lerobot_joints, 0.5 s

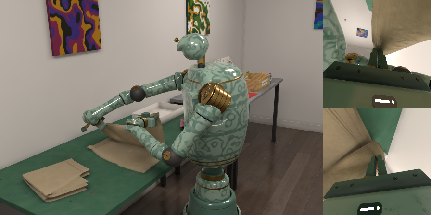R joints 84 13 -112 30 103 -125 27, 581 -410 120, -22 -81 -55, 69 -53 50, 7. L joints 39 0 -53 91 -99 86 -93, 276 -176 228, -61 -79 -6, 79 -61 0, 4. Torso joints 341. Base. Camera 443 1526 764, -11 -96 -27, -99 13 -3
{"right_j1.pos": 83.6, "right_j2.pos": 13.3, "right_j3.pos": -112.1, "right_j4.pos": 29.6, "right_j5.pos": 102.7, "right_j6.pos": -124.9, "right_j7.pos": 27.2, "right_grip.pos": 6, "left_j1.pos": 38.9, "left_j2.pos": -0.3, "left_j3.pos": -52.6, "left_j4.pos": 91.1, "left_j5.pos": -99.0, "left_j6.pos": 86.4, "left_j7.pos": -92.9, "left_grip.pos": 4, "t1.pos": 341.4, "forward.pos": 0.0, "left.pos": 0.0, "turn_left.pos": 0.0}

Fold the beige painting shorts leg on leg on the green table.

{"right_j1.pos": 82.7, "right_j2.pos": 12.2, "right_j3.pos": -111.8, "right_j4.pos": 29.9, "right_j5.pos": 98.5, "right_j6.pos": -117.6, "right_j7.pos": 25.7, "right_grip.pos": 7, "left_j1.pos": 39.9, "left_j2.pos": 4.8, "left_j3.pos": -53.7, "left_j4.pos": 87.4, "left_j5.pos": -97.3, "left_j6.pos": 89.5, "left_j7.pos": -100.8, "left_grip.pos": 0, "t1.pos": 341.5, "forward.pos": 0.0, "left.pos": 0.0, "turn_left.pos": 0.0}
